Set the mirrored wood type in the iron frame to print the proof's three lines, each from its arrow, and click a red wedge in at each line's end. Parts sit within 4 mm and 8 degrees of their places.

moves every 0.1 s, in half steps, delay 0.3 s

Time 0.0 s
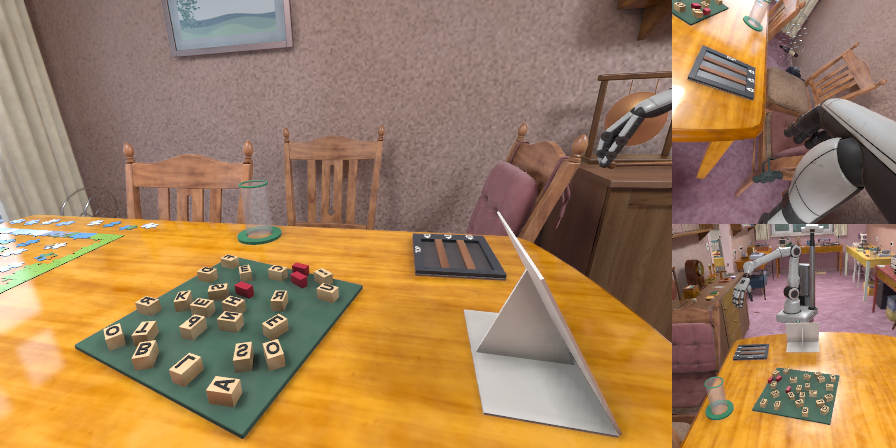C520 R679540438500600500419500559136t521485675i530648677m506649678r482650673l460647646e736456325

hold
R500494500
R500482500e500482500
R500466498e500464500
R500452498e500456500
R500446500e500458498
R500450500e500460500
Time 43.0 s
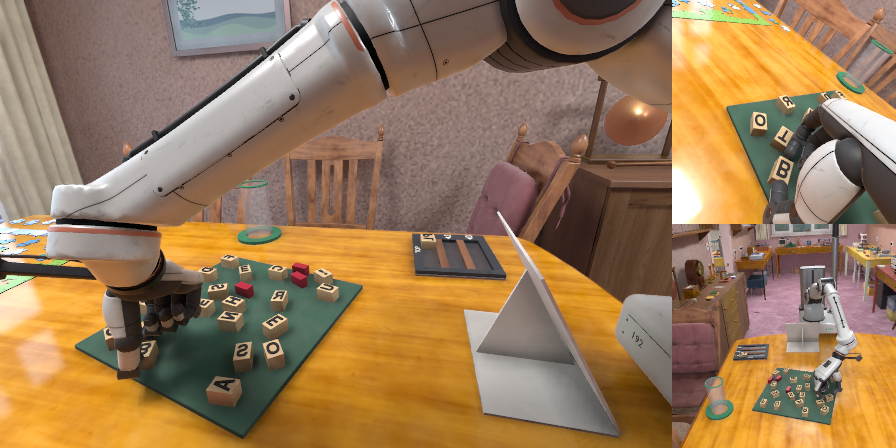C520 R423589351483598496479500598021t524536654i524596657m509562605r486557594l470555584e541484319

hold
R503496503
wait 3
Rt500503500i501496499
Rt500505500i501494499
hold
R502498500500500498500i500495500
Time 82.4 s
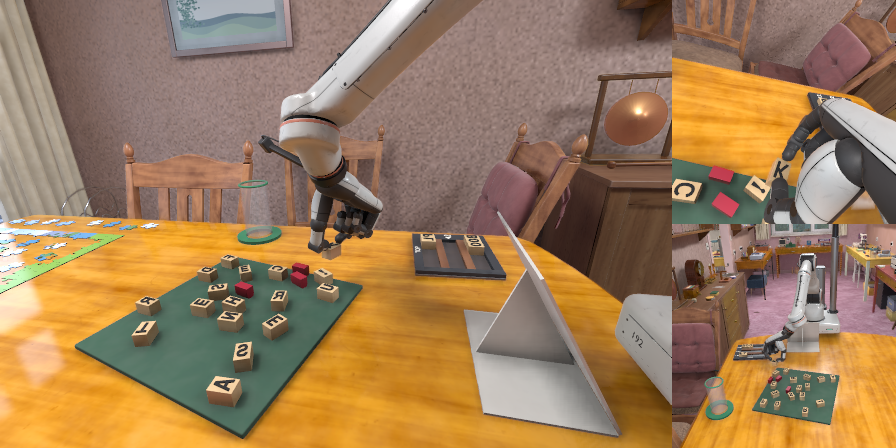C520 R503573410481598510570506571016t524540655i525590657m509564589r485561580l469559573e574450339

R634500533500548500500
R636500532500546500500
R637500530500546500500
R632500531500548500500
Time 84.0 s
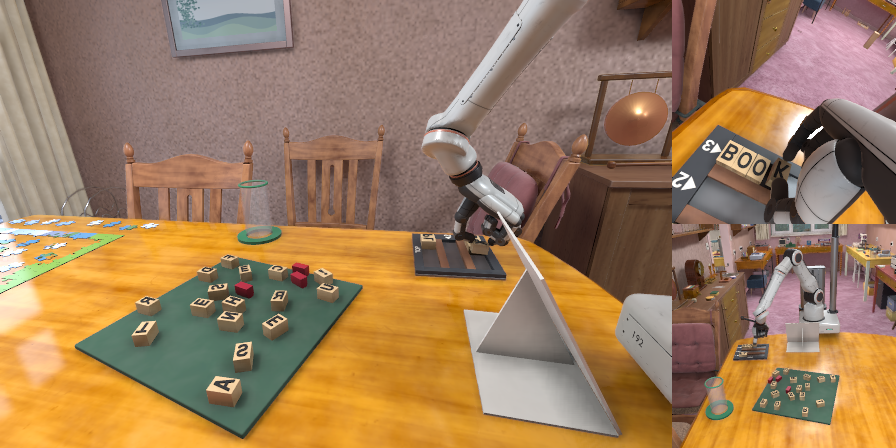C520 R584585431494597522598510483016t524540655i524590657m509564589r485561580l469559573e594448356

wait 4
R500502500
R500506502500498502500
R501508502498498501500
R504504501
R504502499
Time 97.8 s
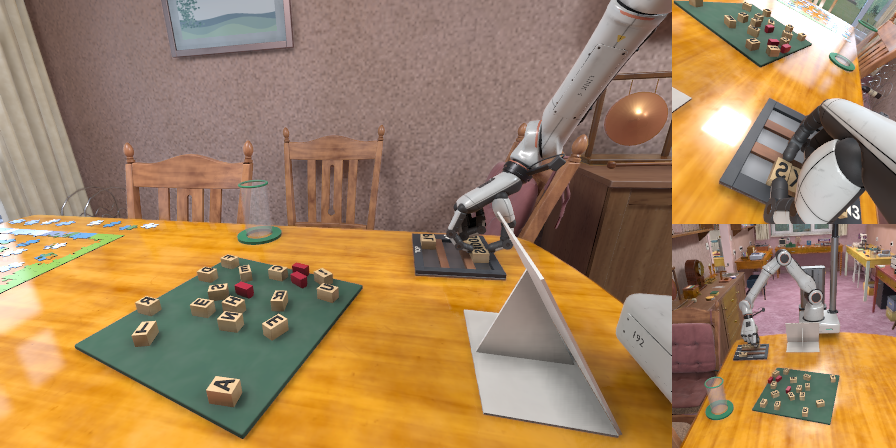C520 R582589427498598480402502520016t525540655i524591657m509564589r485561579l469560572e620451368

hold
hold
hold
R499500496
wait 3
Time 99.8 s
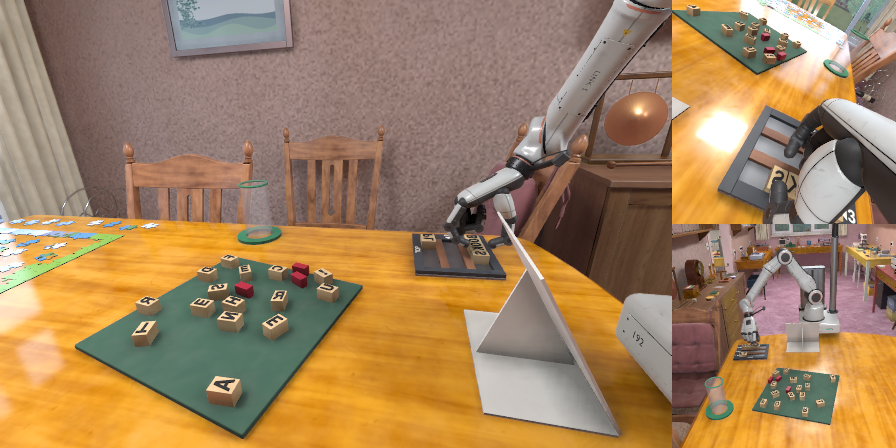C520 R577582426496598480403501524022t524536655i524596657m509562601r485557590l469556580e619447364

R379490474498526501500m499500501l501500502
R375494473498526501500l501500502
R374494475499526504500m500500501
R372496474501528504500l501499501
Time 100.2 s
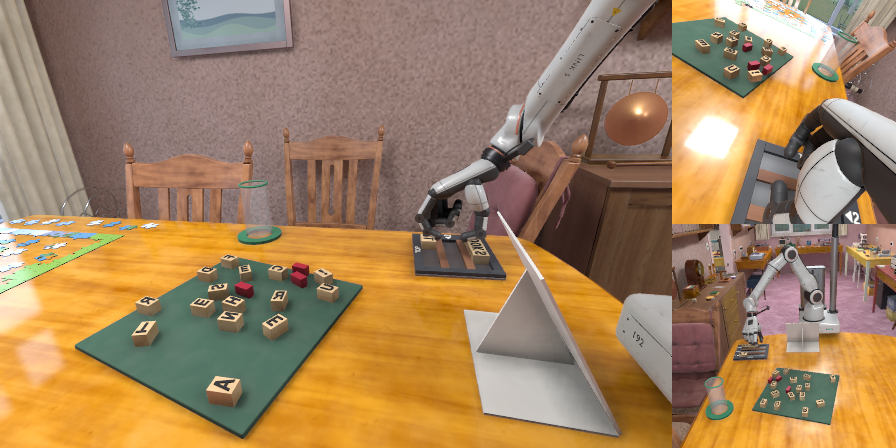C520 R556578422493597479408502538021t524536655i524596657m509562605r486557593l469556583e611444357

R375496473501528504500
R373496472499528504500
R375498473499528504500
R378502476501528504500
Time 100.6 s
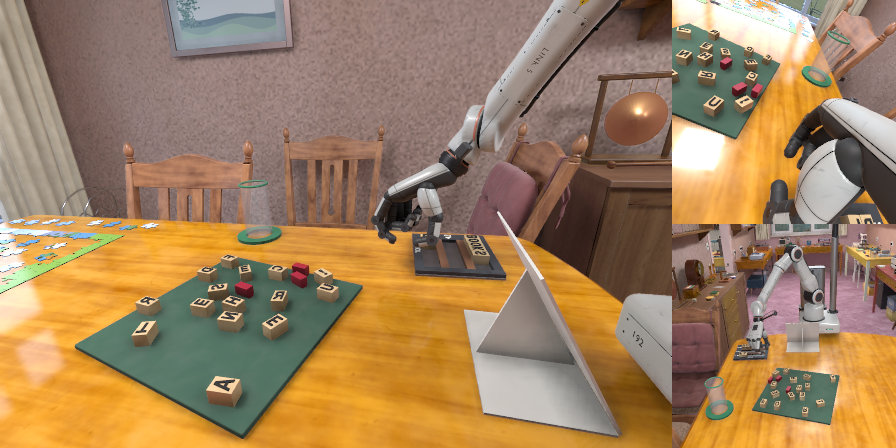C520 R529578416488597479417502556021t524537655i524597657m509562606r486557593l470556584e602443352

R383506475501526504500
R398512478501522504500
R418520483501518502500
R449524490500512502500
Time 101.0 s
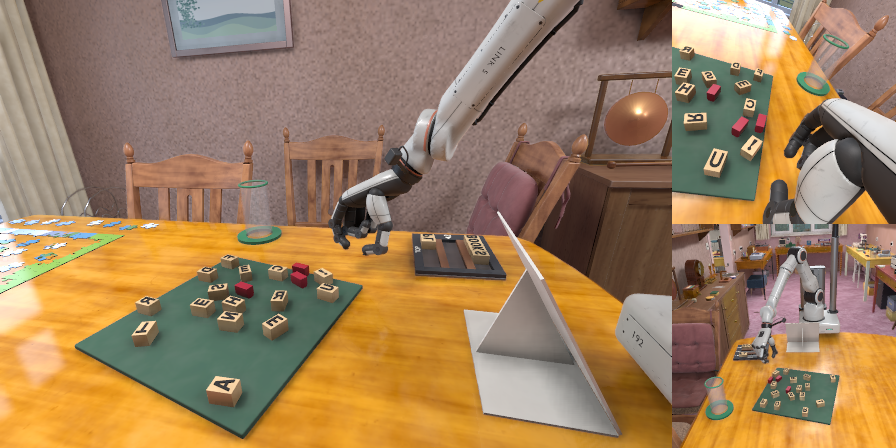C520 R502579411482596480430502571021t524537655i524597657m509562606r486557594l470556584e590446349

R474522496
R491514502501502502500
R497506503
R500500502
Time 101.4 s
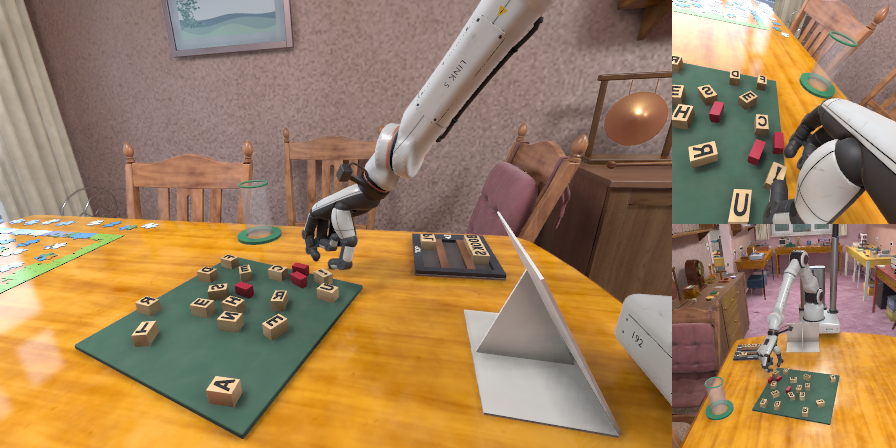C520 R490585408480596481436502577021t524537655i524597657m509562606r486557594l470556584e582450350

hold
hold
hold
hold
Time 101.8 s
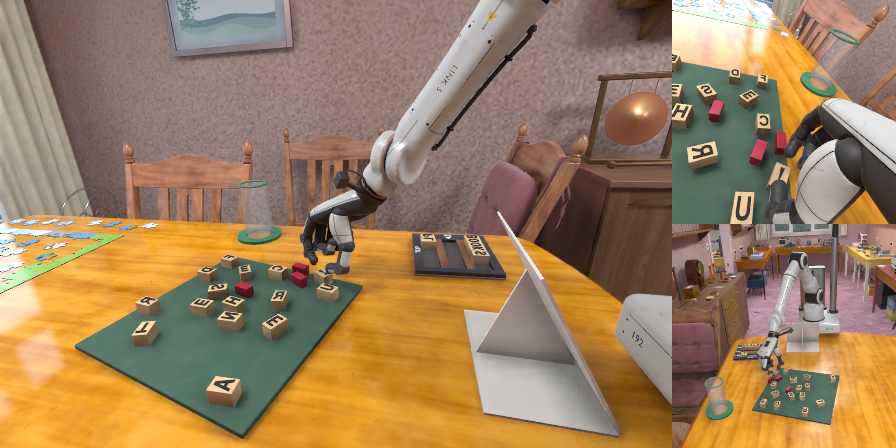C520 R489586408479596482437501577021t524537655i524597657m509562606r486557594l470556584e581451350

R504496501
hold
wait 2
R505506497
R508512494500498500500
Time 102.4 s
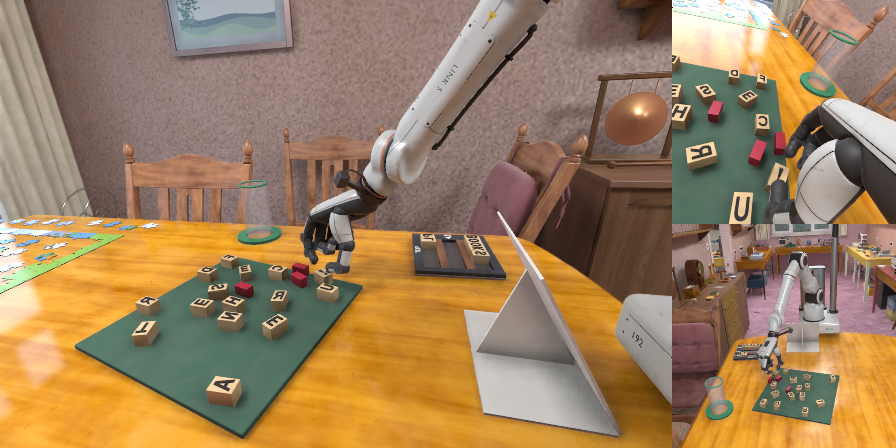C520 R489585409479596482437501577021t524537655i524597657m509562606r486557594l470556584e581451350

R505514495
R502510499
hold
hold
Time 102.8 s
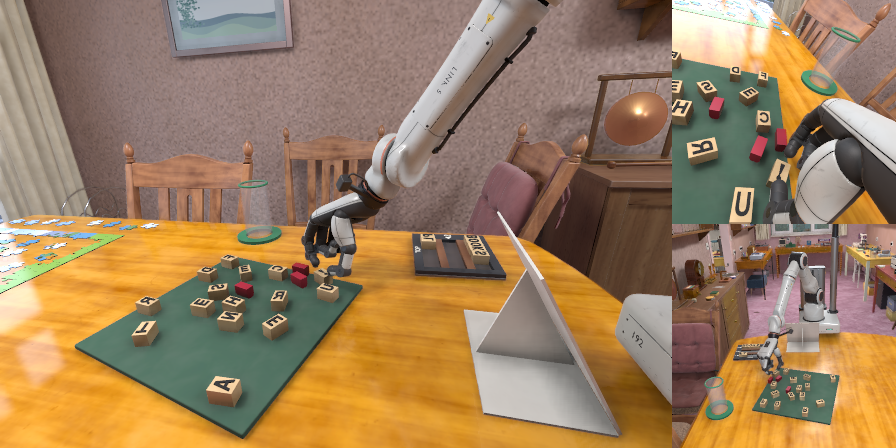C520 R490588408479596482436501577021t524537655i524597657m509562606r486557594l470556584e581451351

hold
Rt500505500i500495500
hold
Ri500495500
Rt500499500i501495500
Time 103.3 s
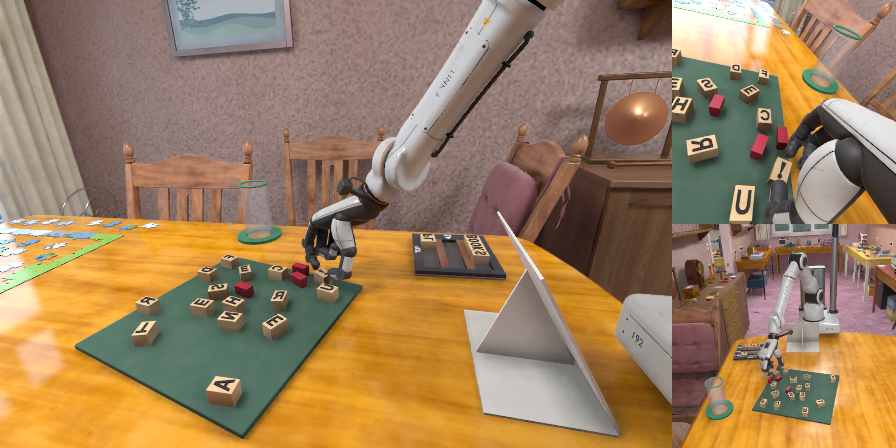C520 R490589408479596482436501577021t524537655i524596657m509562606r486557594l470556584e581452352

Rt500503498i501494498m500500498r500500499l500500499
Rt501509496i502490495m500500495r500500496l500500497
R502492499t501509496i501493496l501500496
R502482499t501512496i501490496m500500495r500500496l501501496
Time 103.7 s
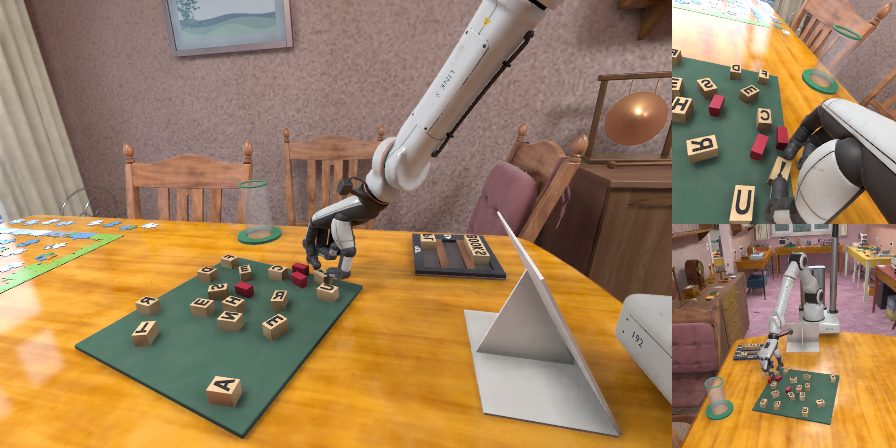C520 R490588408479596482436501577015t524539655i525591657m509561605r486557593l470556584e581452351

R500470498m500500495r500500496l501501496
R502464499t501513495i502488495r500501496
R506458499500498502500m500500496r500501496l500501497
R518454500498496500500
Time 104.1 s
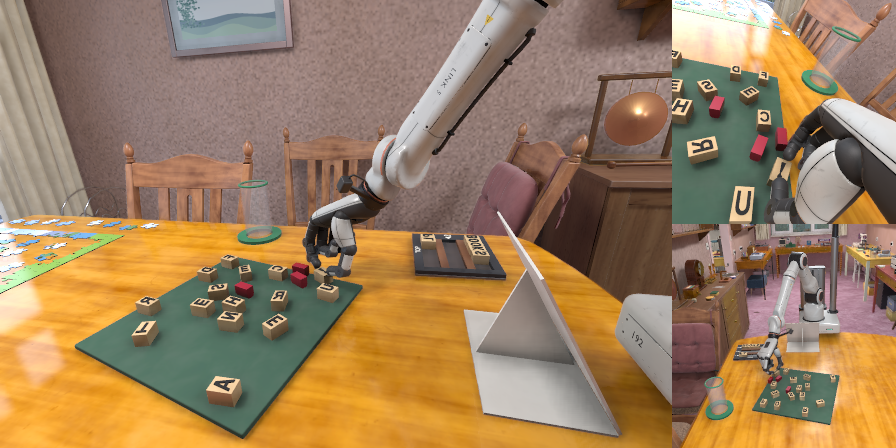C520 R490586408479596482436500577015t524540655i524591657m509562599r486557589l470556580e582450350

R544458504498490500500t501514494i502487494m500501497r500501497l500501498
R572466509498484500500
R600478513496478499500t501516494i502486494m500501497r500501497l500501498
R620488514497474497500i503485493m500501497r500502498l500501498
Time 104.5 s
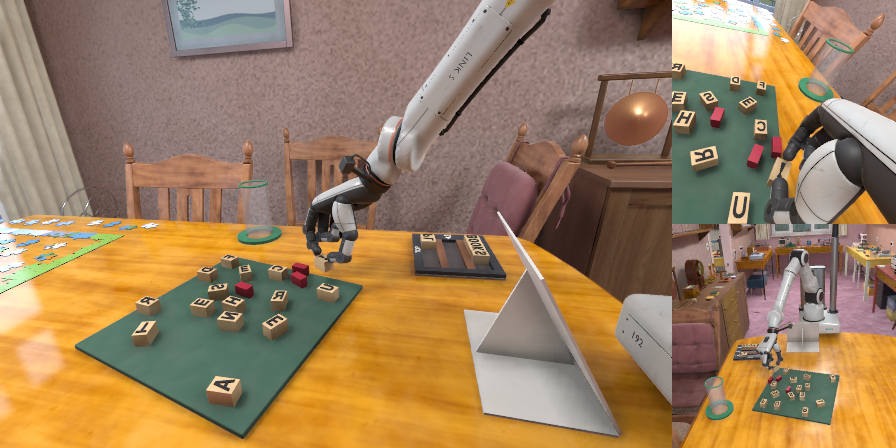C520 R494576408480596481433501575015t524540655i524591657m509562594r486558584l469558576e588446347

R632496516497470497500
R636498517495470497500t502517493i503484493r499502498
R636500517495470497500
R636500515495468495500
